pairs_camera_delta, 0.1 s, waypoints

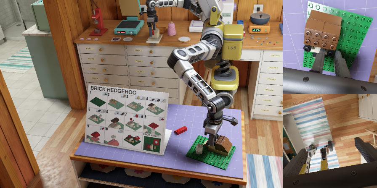R 83 -463 2145, 8 83 55, 24 -55 80, 110. L 333 221 1350, 8 83 55, -52 50 -69, 22. Base. Camera 1019, -8 -83 -55

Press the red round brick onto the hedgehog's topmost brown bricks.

R: position x=+0 y=+1 z=+0 | L: position x=-12 y=-27 z=+6 rotation rx=-0.3 ry=+0.1 rz=-0.2 | base forward=+0 left=+0 turn_left=+0.0
